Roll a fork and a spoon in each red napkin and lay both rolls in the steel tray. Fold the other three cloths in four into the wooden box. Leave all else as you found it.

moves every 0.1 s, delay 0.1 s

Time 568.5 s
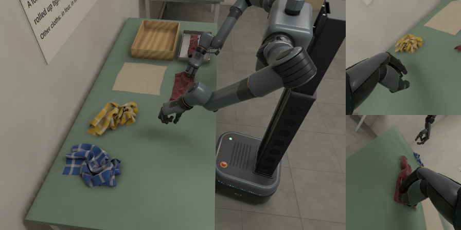C547 R528737551469595492465481408006t516536623i525559625m506559624r487540567e608655630 L499710439500600500598500483019t516471624i525435624m506436624r487460566e581606395

Rt502498501
hold
hold
Rt503498501
hold
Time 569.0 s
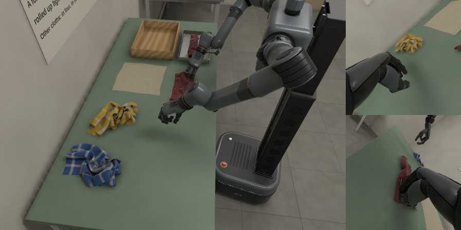C547 R528737551469595492465481408006t516536623i525559625m506558625r487540567e608654630 L499710439500600500598500483019t516471624i525435624m506436624r487460566e581606395

R500505499501500499500t503493501i500504500m500505500
R500505497506499497500t503486500i501510500m500513499
R499506495508499496500t503481500i501512500m500517499
R500505496506498497500t503480500m500515499
R501505498503498498500t502482501i501506500m500510500
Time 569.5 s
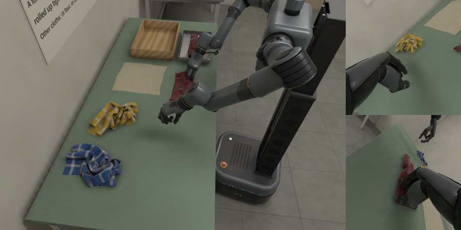C547 R527737550472596499466489407024t518528622i525567624m506571623r487540567e605655629 L498711438500600500599500483019t516471624i525435624m506436624r487460566e581606395

R501505498501498499500t501484501i500505500
R500505498501498499500t501489502i500504501m500508501
R500505498t500502501i500500501m500501501r500500499 L499500501
R500505499500499499500t500509500i500496500m500497501r500500497
R500505498t500513499i500495499m500495500
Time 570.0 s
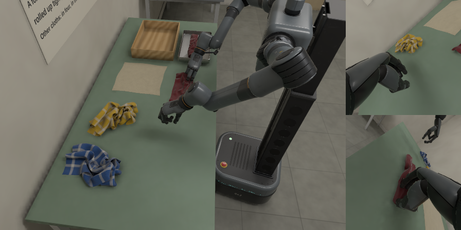C547 R527737548473596501469492405032t517523623i525569625m506575624r487540566e602653628 L498710439500600500599500483019t516471624i525435624m506436624r487460566e581606395

R499505498500499500500m500496500r500500497
Ri500497499m500497500r500500497
Rt501501500i500499500r500500497 L500500499
Rt501498501r500500497
Rm500501501
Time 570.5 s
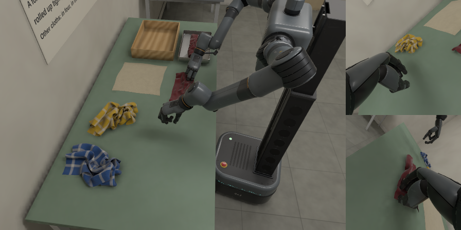C547 R527738548473596501470492405019t516532622i525564624m506570623r487540561e601654628 L498710438500600500598500483019t516471624i525435624m506436624r487460566e581606395

Rt501497501r500501499
Rr500501501
Rr500501502
R501504500500499499500t500496501i500501501r500500502
R500503500499497500500t500494501i500504501r500499503
